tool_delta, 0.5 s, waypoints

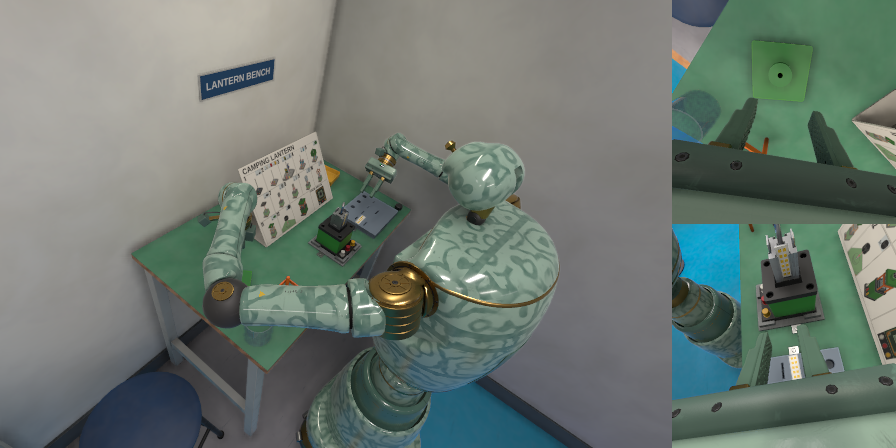R 274 749 1005, -40 67 -62, -84 0 54, 30. L -129 778 653, 1 100 0, 7 0 100, 58. Base. Camera 923, 14 67 73, 98 -20 0

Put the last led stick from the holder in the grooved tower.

R402496535500495499500 L500500500500501500500 B500500500
